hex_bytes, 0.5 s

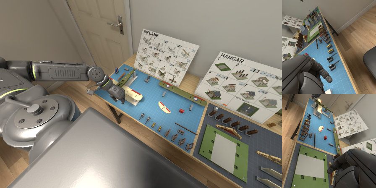R 511 386 -101, 0 100 0, -46 0 89, 28, tips 12 12 105, 13 67 105, 5 37 62, -9 34 55, -18 33 50. L -125 509 287, -2 100 1, -93 -2 37, 16, tips 13 -19 104, 13 -59 105, 5 -37 62, -8 -34 55, -18 -33 49. Base. Head 32 56. Camera 1430, 0 83 56, 100 0 0

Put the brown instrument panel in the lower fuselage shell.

7FA7FF803800800800A778008008008008008008008008008008008008008008007E21608D18018038E0B1F800800800800800800800800800800800800800800800800800800800800
